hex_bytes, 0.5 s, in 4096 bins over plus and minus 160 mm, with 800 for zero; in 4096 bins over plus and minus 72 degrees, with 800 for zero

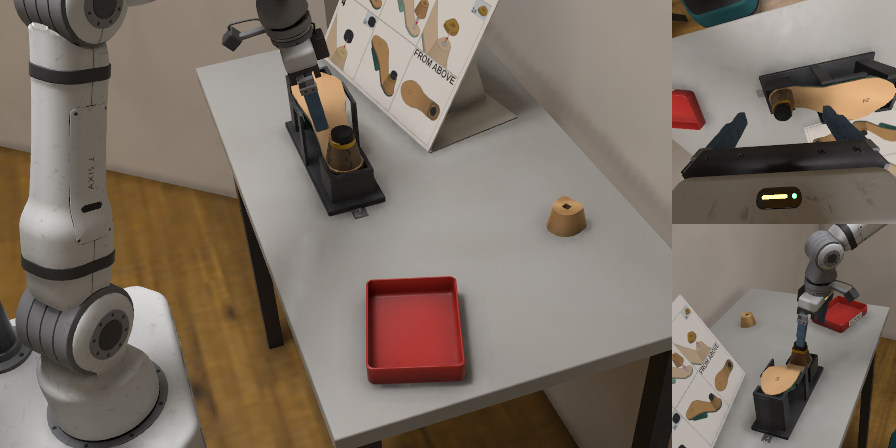R -102 775 1208, 17 99 2, -18 1 98, 110. Camera 957, -6 65 76, 100 9 0

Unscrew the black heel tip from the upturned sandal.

61C80A9B18308F8A77000
